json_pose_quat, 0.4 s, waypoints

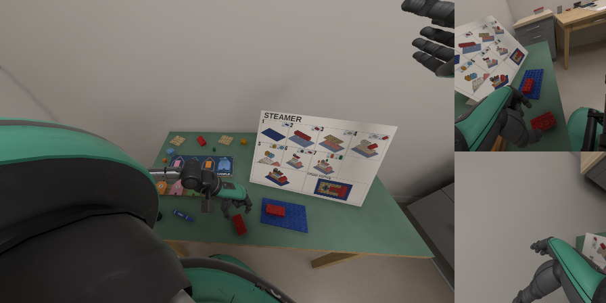R 553 -37 534, 58 80 15, 80 -53 -28, 96, tips 15 -12 123, 21 106 124, 4 106 125, -13 107 122, -28 104 102. L 264 139 70, -19 -24 -95, -80 60 1, 29, tips 15 -16 124, 15 -77 125, 6 -44 74, -10 -40 66, -21 -39 60. Base. Head 34 44. Camera 97 46 577, 55 40 -73, 56 -83 -4
{"right": {"position": [0.553, -0.037, 0.534], "rotation": [0.435, -0.618, -0.212, -0.619], "gripper": 0.096, "thumb": [0.015, -0.012, 0.123], "index": [0.021, 0.106, 0.124], "middle": [0.004, 0.106, 0.125], "ring": [-0.013, 0.107, 0.122], "little": [-0.028, 0.104, 0.102]}, "left": {"position": [0.264, 0.139, 0.070], "rotation": [0.142, 0.441, -0.884, 0.068], "gripper": 0.029, "thumb": [0.015, -0.016, 0.124], "index": [0.015, -0.077, 0.125], "middle": [0.006, -0.044, 0.074], "ring": [-0.010, -0.040, 0.066], "little": [-0.021, -0.039, 0.060]}, "base": [0.000, 0.000, 0.000], "head": [0.595, 0.767]}

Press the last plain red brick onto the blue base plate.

{"left": {"position": [0.255, 0.127, 0.023], "rotation": [0.143, 0.437, -0.885, 0.067], "index": [0.015, -0.077, 0.126], "little": [-0.022, -0.039, 0.060]}}
